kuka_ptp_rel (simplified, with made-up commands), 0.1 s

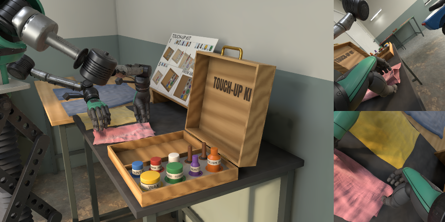R joints 39 46 -54 80 64 -71 -41, 458 -288 32, -17 -41 -90, 39 81 -44, 45, tips 15 16 124, 21 77 125, 4 77 125, -12 77 121, -28 80 109. L joints 39 5 -77 68 -75 49 95, 279 -209 33, -17 -41 -90, 35 83 -44, 45, tips 15 -17 125, 21 -77 125, 4 -77 125, -13 -77 122, -28 -79 109. Torso joints 384. Base. Camera -451 -1261 509, 70 64 -31, 66 -75 -3

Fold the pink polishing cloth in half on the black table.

R: PTP_REL {A1 -0.14, A2 0.38, A3 0.27, A4 0.82, A5 0.18, A6 0.09, A7 0.27}
R: GRIP(45.1)
L: PTP_REL {A1 0.46, A2 0.69, A3 -0.31, A4 1.26, A5 -0.53, A6 -0.24, A7 1.10}
L: GRIP(45.6)
